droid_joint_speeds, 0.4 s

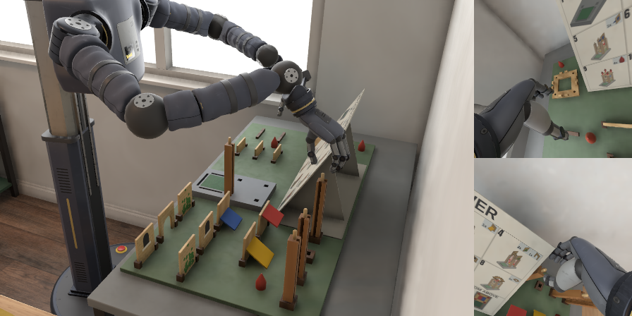R joints 70 40 -61 78 46 -75 44, 695 -292 242, 0 0 -100, 98 -21 0, 34, tips 15 23 124, 21 72 125, 4 72 126, -12 72 122, -27 73 109. L joints 63 47 -76 99 36 -72 73, 599 239 134, 0 -1 -100, -97 -26 0, 88, tips 15 5 125, 21 -97 127, 4 -99 125, -12 -100 122, -28 -100 105. Torso joints 763. Base. Camera 648 -1292 784, -14 87 -48, 99 17 2

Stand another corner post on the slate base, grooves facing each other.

[-0.06, 0.00, -0.01, -0.01, -0.04, 0.06, 0.02, 0.64, 0.000, 0.000, 0.000, 0.000, 0.000, 0.000, 0.000, 0.000, 0.000, 0.000, 0.000, 0.000, 0.000, 0.000, 0.000, 0.00, 0.00, 0.00, 0.01, 0.00, 0.00, 0.00, 0.08, 0.000, 0.000, 0.000, 0.000, 0.000, 0.000, 0.000, 0.000, 0.000, 0.000, 0.000, 0.000, 0.000, 0.000, 0.000, 0.000, 0.000, 0.000, 0.000]
